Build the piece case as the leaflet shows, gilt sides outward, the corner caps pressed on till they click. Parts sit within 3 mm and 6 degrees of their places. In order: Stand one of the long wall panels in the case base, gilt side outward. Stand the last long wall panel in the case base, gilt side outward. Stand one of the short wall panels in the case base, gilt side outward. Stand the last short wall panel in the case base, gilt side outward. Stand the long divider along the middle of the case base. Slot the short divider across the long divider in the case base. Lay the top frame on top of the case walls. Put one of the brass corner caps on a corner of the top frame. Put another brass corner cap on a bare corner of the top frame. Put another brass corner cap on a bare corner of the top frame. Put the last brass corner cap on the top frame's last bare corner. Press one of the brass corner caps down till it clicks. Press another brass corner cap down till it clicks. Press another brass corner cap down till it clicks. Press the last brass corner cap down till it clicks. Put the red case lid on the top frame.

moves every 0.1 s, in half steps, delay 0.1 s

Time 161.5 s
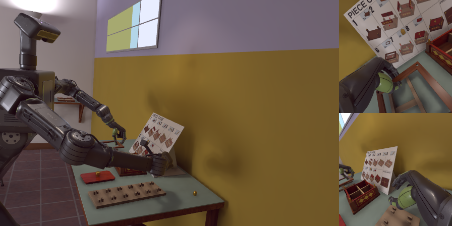C509 R493601533461560570568467566030t515525624i524570626m506570626r490540566l478539560e433562448 L434611641505599489408500460013t516468625i521439625m503441626r490460566l478461560e340536662

L551442434500500500500
L553448430
L555458425
L558464423
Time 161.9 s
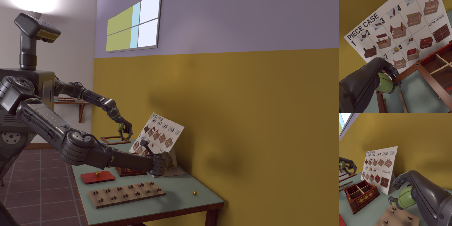C509 R493601533461560570568467566030t515525624i524570626m506570626r490540566l478539560e433562448 L445600626505599489408500460013t516468625i521439625m503441626r490460566l478461560e352539661

L560472422
L561482420
L560494422e594520460
L557508424
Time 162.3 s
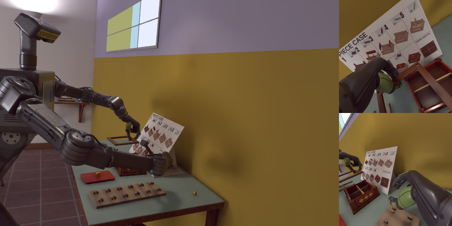C509 R493601533461560570568467566030t515525624i524570626m506570626r490540566l478539560e433562448 L459595609505599488408500460013t516468625i521439625m503441626r490460566l478461560e372546656

L553522432
L544532443
L528536459
L515534474
